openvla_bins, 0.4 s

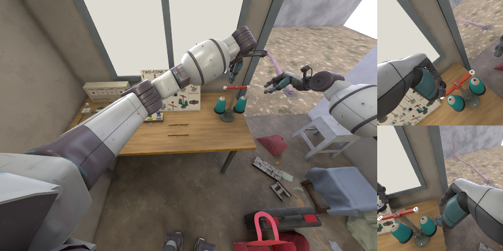R 455 -216 780, -62 27 73, 37 -73 58, 20, tips 21 30 153, 23 86 154, 8 54 93. L 245 -272 773, 0 63 78, -13 77 -63, 11, tips 22 -37 153, 24 -80 155, 9 -56 78. Base. Camera 753, 0 -63 -78

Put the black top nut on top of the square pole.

128 128 128 128 128 128 44 128 128 128 128 128 128 128 128 128 153 136 129 129 128 128 0 128 128 128 128 128 128 128 128 128 128 128 128
